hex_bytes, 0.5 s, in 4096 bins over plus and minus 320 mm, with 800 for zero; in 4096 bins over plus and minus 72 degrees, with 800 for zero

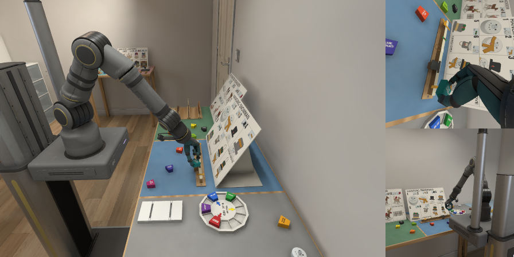R -1 508 674, 17 91 -37, 61 19 76, 16, tips 13 17 104, 12 55 105, 5 37 54. Base. Camera 1386, -1 47 88, 100 2 0

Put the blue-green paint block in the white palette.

5E377A9AB5D66EE5B2FA38008008008008008008008077F6800800800
